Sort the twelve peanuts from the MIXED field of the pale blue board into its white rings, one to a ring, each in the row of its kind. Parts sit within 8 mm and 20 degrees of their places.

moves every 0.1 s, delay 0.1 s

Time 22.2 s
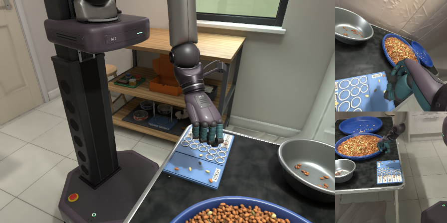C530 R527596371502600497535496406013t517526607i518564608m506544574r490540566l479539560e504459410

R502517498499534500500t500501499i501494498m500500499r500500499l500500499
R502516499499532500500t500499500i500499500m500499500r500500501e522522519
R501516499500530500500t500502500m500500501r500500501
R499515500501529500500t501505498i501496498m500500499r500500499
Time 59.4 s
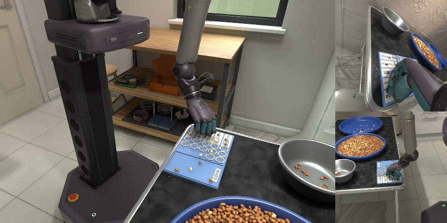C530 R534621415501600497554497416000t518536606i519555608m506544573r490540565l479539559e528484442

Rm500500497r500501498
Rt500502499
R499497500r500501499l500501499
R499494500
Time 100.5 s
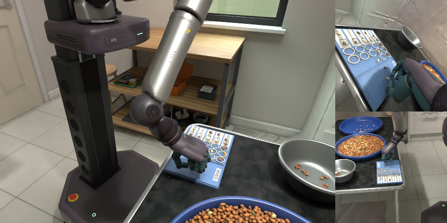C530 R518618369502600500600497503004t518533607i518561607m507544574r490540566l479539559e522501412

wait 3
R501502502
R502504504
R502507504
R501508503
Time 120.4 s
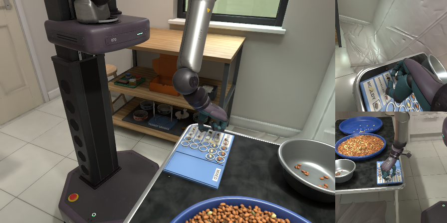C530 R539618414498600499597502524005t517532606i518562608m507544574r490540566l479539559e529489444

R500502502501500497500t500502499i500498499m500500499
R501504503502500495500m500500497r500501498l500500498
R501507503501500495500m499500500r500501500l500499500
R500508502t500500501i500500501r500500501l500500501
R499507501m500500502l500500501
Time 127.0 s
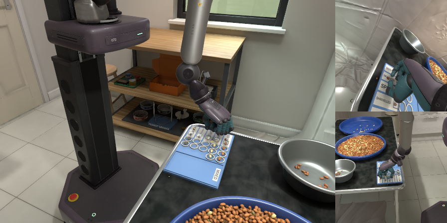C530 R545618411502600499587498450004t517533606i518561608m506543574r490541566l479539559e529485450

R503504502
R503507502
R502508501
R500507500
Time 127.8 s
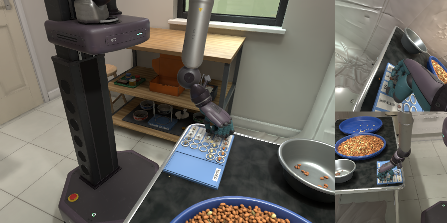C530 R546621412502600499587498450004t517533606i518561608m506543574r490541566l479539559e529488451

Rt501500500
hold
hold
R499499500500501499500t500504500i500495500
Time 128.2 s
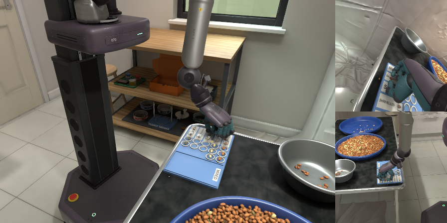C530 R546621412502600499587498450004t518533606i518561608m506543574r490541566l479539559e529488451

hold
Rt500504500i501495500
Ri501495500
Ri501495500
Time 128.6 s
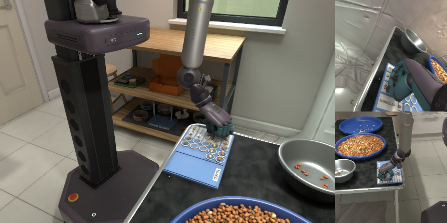C530 R546621412503600499586497449000t518537606i519556608m506543574r490541566l479539559e529488451

Rt500502500i500496500
Rt500499499i500499499m500500499
Ri500499498m500500497r500500498l500500498
Rt500502498i500497498r500500497
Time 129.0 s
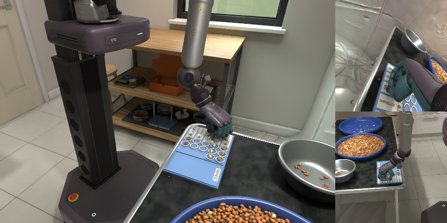C530 R546621412503600499586497449000t517537606i519554608m506543573r490541565l478539559e529488451

Rm500500497l501500497
Rr500500497l501501498
R499499500m500500498r500501498
R499497500t500502500
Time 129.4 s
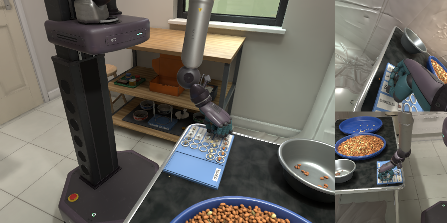C530 R546621412503600499586497449000t517537606i519553608m506543570r490541562l479540556e529488451

R499494500
R499489500
R499487500
R499489500
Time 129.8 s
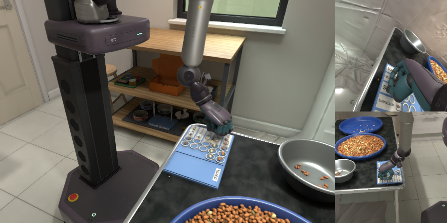C530 R546619412503600499586497449000t517537606i519553608m506543569r490541562l479540556e529487451

R499493500
hold
hold
hold
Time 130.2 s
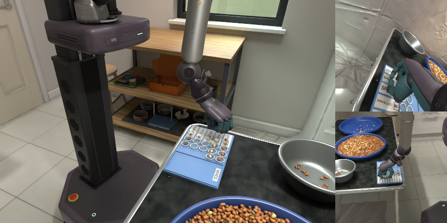C530 R546617412503600499586497449000t517537606i519553608m506543569r490541562l479540556e528484451

R478496488500496501500
R458495477501493502500
R445500471501491503500e499507458
R448508473502491502500e500517458
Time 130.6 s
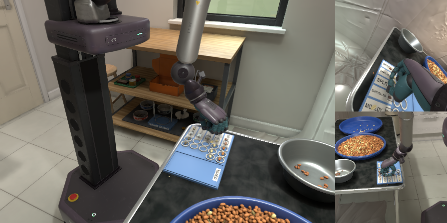C530 R536616406501600499589499455000t517537606i519553608m506543569r490541562l479540556e528484443

R463512483
R480511491501497501500
hold
R497503499
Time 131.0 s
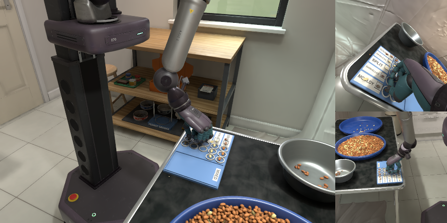C530 R527620402499600500591501459000t517537606i519553608m506543569r490541562l479540556e528489435

hold
hold
hold
Rt500501499i500498499
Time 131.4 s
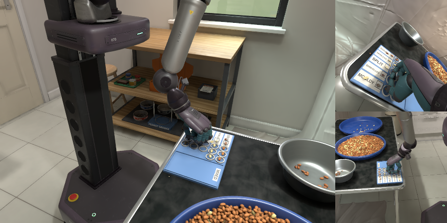C530 R526620402499600500591501459000t517537606i519553608m506543569r490541562l479540556e528490435

R499500500500499500500t500501500i500499500
Rt500498500i500502500
R499499500t500496501i499504500
R499496500t500495500i499505500
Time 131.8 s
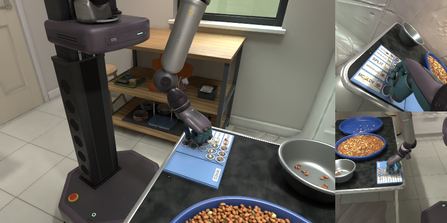C530 R526620402499600500592501460000t517535606i519555608m506543569r490541562l479540556e528490435

R501492500500501499500t500498500
R512488501i499504500m500500502r500500502l500499501
R526487503l500499502
R544490504499500498500i500502500m500500502r500499503l500499503
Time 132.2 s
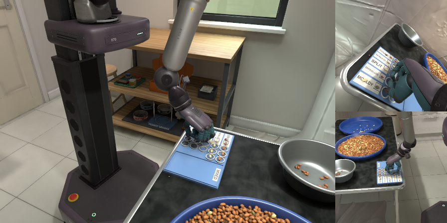C530 R530617402500600500591500459003t517533606i518560608m506543570r490541563l479540557e527486436

R554496505m500500502r500500502l500500502
R551502505499500498500m500500502r500500502l500500502e502500516
R541505505499500498500m500500502r500500501
R524505503m500500502
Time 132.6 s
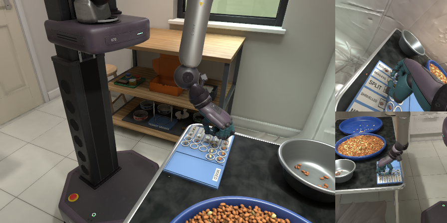C530 R546617404501600499591498460004t517533606i518561608m506543573r490541566l478539559e528484441

hold
R503501500
hold
hold
R499499500
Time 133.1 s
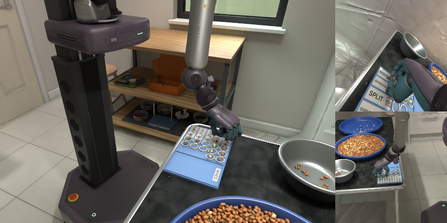C530 R550618404502600499591497460004t517533606i518561608m506543574r490541566l478539560e528485442

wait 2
R501501501
R503504502
R503507502
R502508501
R500506500
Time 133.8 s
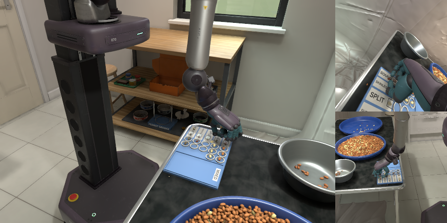C530 R551620405502600499591497460004t517533606i518561608m506543574r490541566l478539560e529487443

R499505500
hold
hold
hold
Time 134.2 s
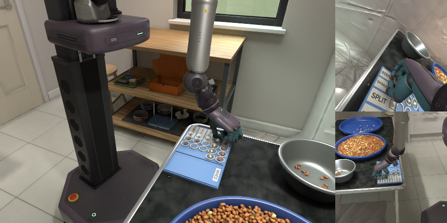C530 R551621405502600499591497460003t517533606i518561608m506543574r490541566l478539560e529488443

hold
hold
R499499500500499500500t500505500i500495500
hold
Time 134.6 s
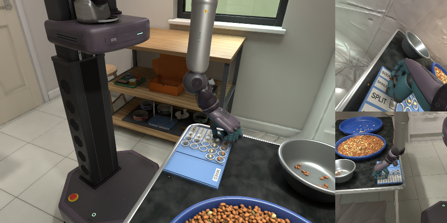C530 R551621405502600499591497460003t517533606i518561608m506543574r490541566l478539560e529488443

Ri500495500
Ri501495500
Ri501495500
Rt500497499i500499499
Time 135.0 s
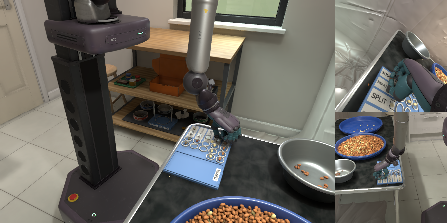C530 R551621405502600499592497460000t517538606i519555608m506543574r490541566l478539560e529488442

Rt501499499i500499498m500500498r500500499l501500499
Rm500500497r500500497l501500497
Rt500502499i500497499m500500497
Rt500502500m500500497r500500497
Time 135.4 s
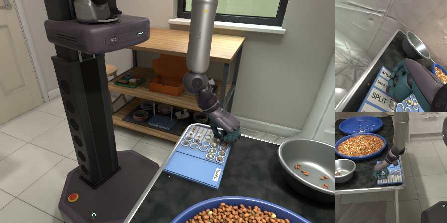C530 R551621405502600499592498460000t518536606i519554607m506543572r490541565l479539558e529488442

Rl500501498
hold
R499497499m500500499
R499494499r500501499
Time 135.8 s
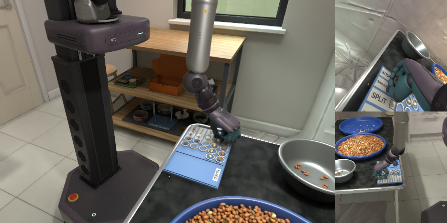C530 R551621405502600499592497460000t518537606i519553608m507543570r490541562l479540555e529488442

R499489500
R499486500
R498489500
R499493500
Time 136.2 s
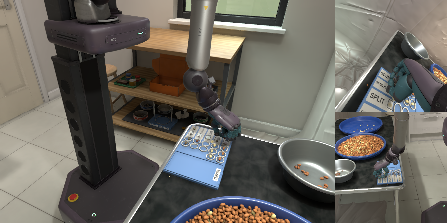C530 R551618405502600499592497460000t518537606i519553608m507543569r490541561l479540555e528484442

hold
hold
hold
R489496496
R478492493
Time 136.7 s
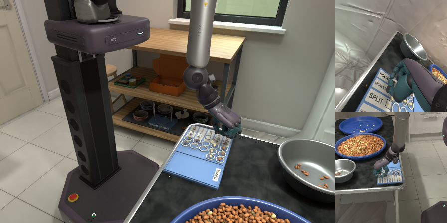C530 R551617405502600499592497461000t518537606i519553608m507543569r490541561l479540555e528484442

R464491488501500501500e496495485
R455494485e497498482
R449500483501501502500
R448506483501501502500
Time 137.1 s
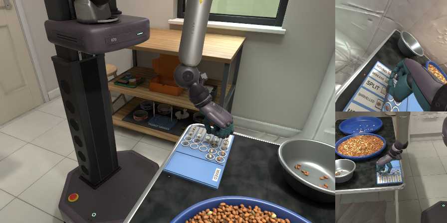C530 R539615401501600499592498460000t518537606i519553608m507543569r490541561l479540555e527483437

R455510486
R465511489
R478511493
R489509496
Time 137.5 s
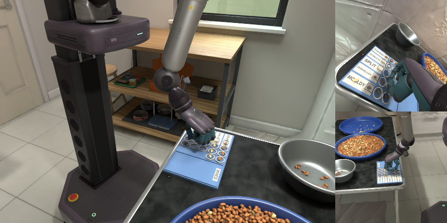C530 R526618397500600500592500460000t518537606i519553608m507543569r490541561l479540555e526487431

R496506499
hold
hold
hold
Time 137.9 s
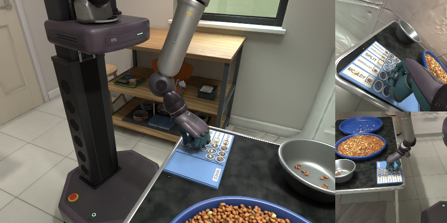C530 R524620396500600500592500460000t518537606i519553608m507543569r490541561l479540555e527490429

hold
Rt500501500i500499500
R499499499500499500500t500499500i500501500
Rt500496500i500503500
R499496499500500500500t500494501i499505499
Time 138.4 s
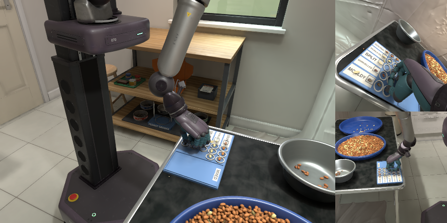C530 R524620396500600500592500460000t518537606i519553608m507543569r490541561l479540555e527490429

R500492499500500500500t500497500i499507500m500500502r500500502l500500501
R503490495500495500500l500500502
R508490490500489499500t500501500m500500502
R513492483500481499500m500500502r500500502l500500502e495497486
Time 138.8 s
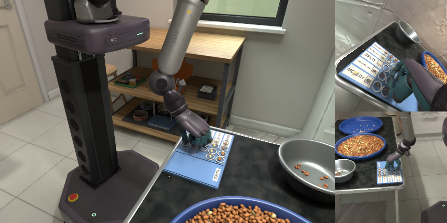C530 R524618395499600500593501463004t518533606i518560608m507543571r490541563l478540557e526488428

R517494477500475498500m500500502e495501482
R519498474500472498500m500500502r500500502
R518501474500472498500m500500502l500499501
R515503478500476498500r500499501
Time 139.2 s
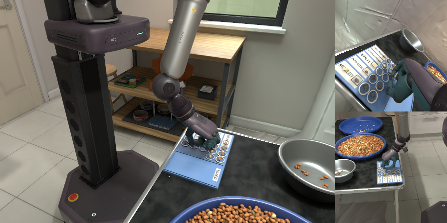C530 R531617388501600500599499489004t518533607i518561608m507543573r490541565l478540558e524489421

R511504483500481499500r500499501
R506503490500488499500l501500501
Rl501500501
hold
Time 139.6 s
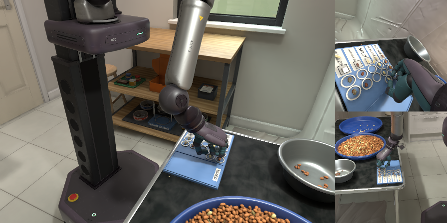C530 R534618383502600500600498509004t518533607i518561608m507543574r490540566l478539559e523492418

hold
R499500500
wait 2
R500502502500502500500t500505500i501495500
R501505503500504500500
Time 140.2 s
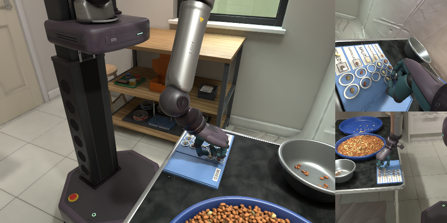C530 R534618382503600500599497510002t518534607i518560608m507543574r490540566l479539560e523492417

R501506503i501495500
R500505502i500495500
R500503500i500495500
R499502500t500501500
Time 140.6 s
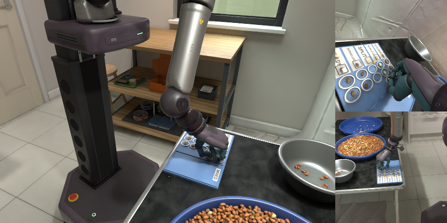C530 R535620383503600500600497507000t518538607i519554608m507543574r490540566l479539560e523493418

Rt500500499i500499499
R499502500t500502498i500498498m500500498r500500498l500500498
Rm500500497r500500497
R499501500500502500500t500501499i500498499l500500497
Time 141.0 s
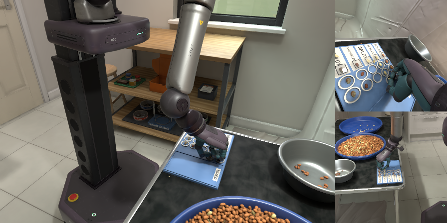C530 R535620383503600500600497507000t518537606i519553607m507543572r490540564l479539558e523494417

R498501500500512500500i500499500m500500497r500500498
R498500500500524500500
R498500500500533500500r500501498l500501499e504492513
R497501500500537500500
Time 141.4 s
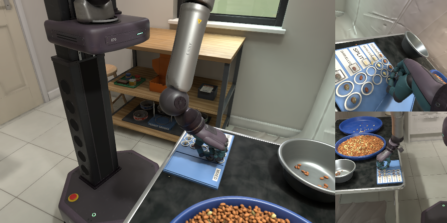C530 R535620383503600500599497487000t517537606i519553607m507543569r490540562l479540556e524492419

R497501501500539500500
R497500501500537500500
R497500501500527500500m500500499
hold
